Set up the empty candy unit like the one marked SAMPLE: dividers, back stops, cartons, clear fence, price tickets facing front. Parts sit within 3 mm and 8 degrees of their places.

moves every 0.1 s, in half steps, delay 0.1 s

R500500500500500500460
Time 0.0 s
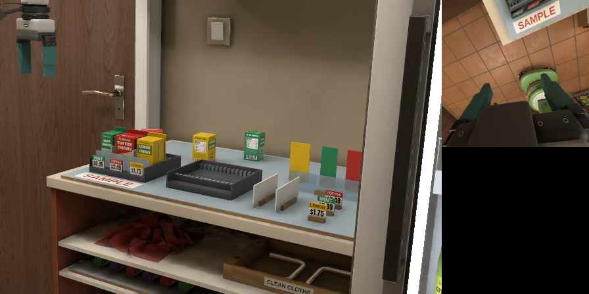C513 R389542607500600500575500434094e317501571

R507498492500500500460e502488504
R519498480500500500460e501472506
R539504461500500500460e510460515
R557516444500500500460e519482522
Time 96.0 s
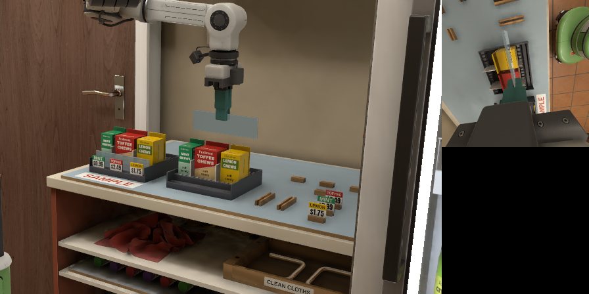C513 R498564595502600504451504413003e421497624

R448554498e435560467
R478578500e472558478
R496588500e495554485
R500584500e500548487
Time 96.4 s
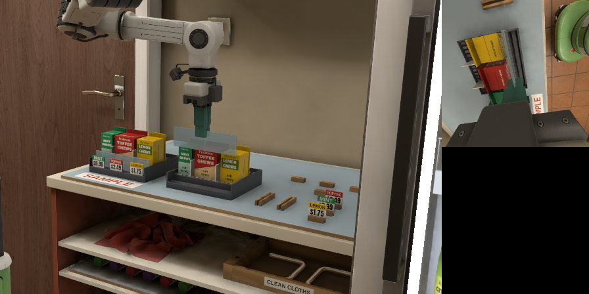C513 R491579594502600504451504413003e413509618

R500562500e502532490
R500540500e502518495
R500518500
hold
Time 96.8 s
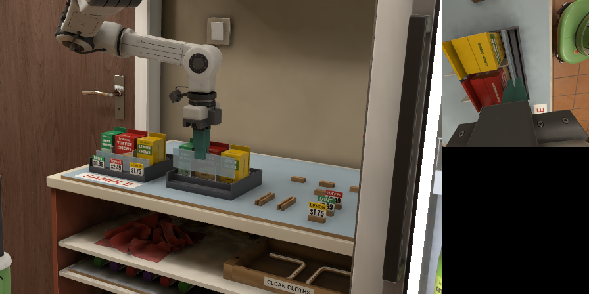C513 R491589594502600504451504413003e413514617

hold
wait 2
R500500500
R500504500
R500510500
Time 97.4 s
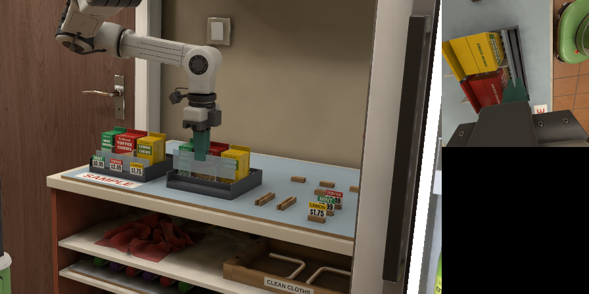C513 R491589594502600504451504413003e413514617

R500512500
R500510500
R500510500
R499510498
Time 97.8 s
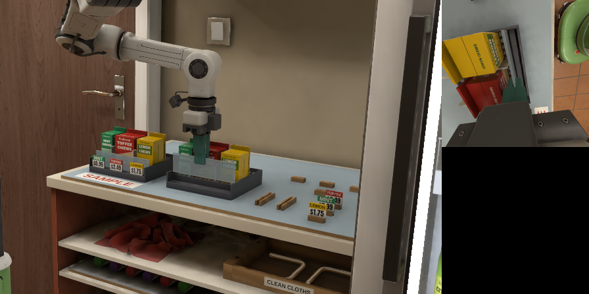C513 R491592595502600504451504413003e413515616

R499512498
R500512500
R500510500
R500510500
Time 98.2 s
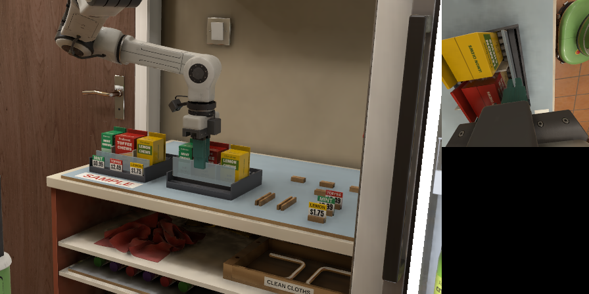C513 R491594594502600504451504413003e413517616

R500510500
R500512500
R500512500
R500510500
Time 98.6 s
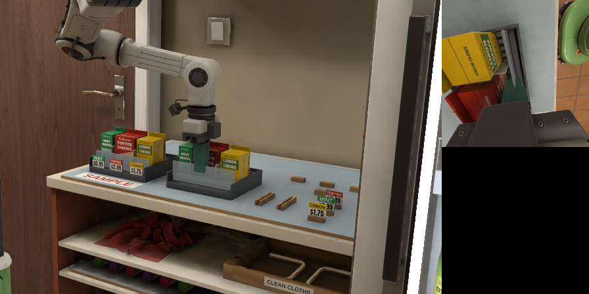C513 R491597594502600504451504413003e413518616

R500510500
R500508500
R500506500
hold
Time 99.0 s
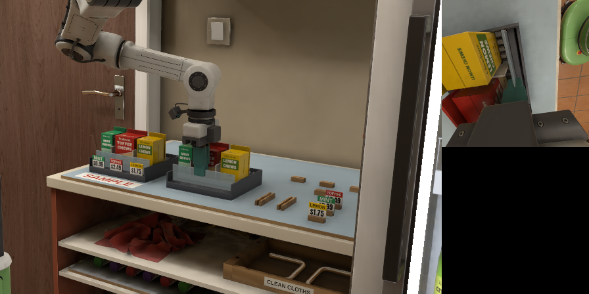C513 R491599594502600504451504413003e413519615

hold
R499500498500500500510
R499500498500500500506
hold
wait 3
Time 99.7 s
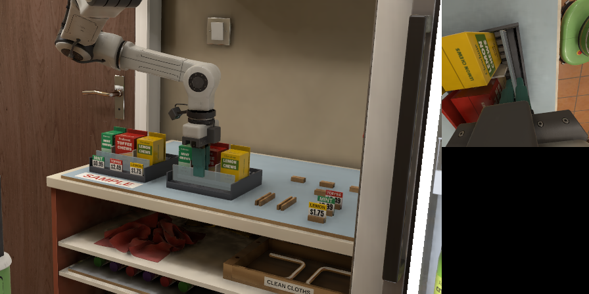C513 R491599594502600504451504413007e413519615

hold
hold
R500480500
R500456500
R500426500
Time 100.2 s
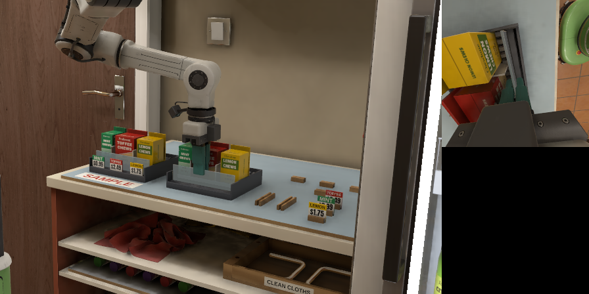C513 R491595594502600504451504413007e413517616

R504408498500500500508
R509412491
R522432481
R546460458
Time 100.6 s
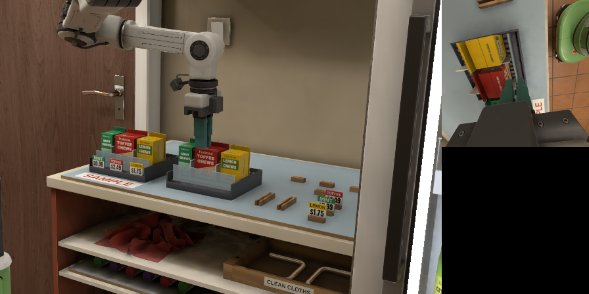C513 R493578592502600504451505413015e415510619

R569486440498500501500e606518527
R582506434
R585516437498500501500
R587522441
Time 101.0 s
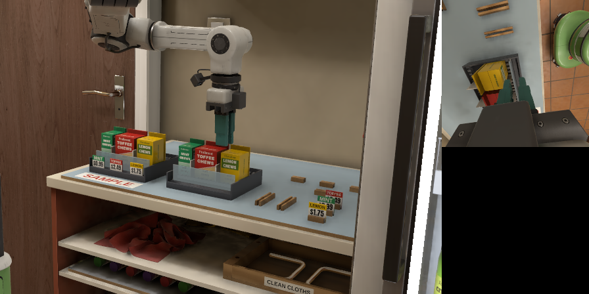C513 R509577580501600503451503413015e439515623

R589524444
R591524450498500501500
R593522453e610522479
R593522458e603516475
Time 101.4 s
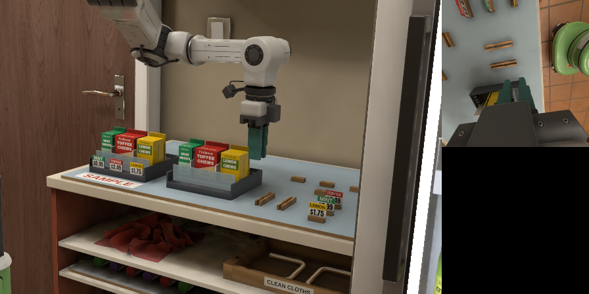C513 R528582569500600502451502413015e464522620

R595522462499500498500e596514470
R599522466497500499500
R599522471
R594526475
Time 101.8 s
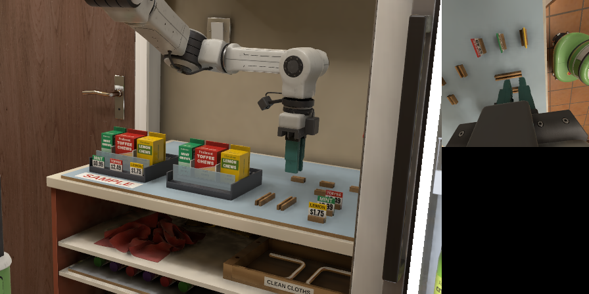C513 R549587562500600501451501413015e484525612

R584526482
R559524489
R531522496
R512514501
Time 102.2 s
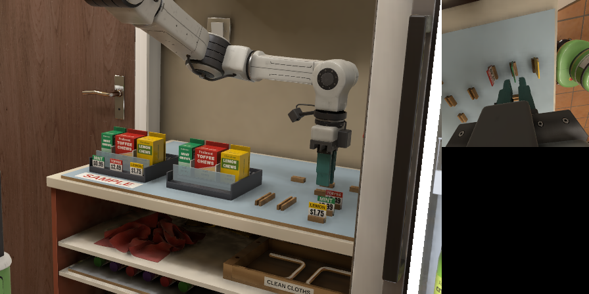C513 R561593559500600501451501413015e494527606

R503504501500500500500
hold
R500498500
hold
R500506500
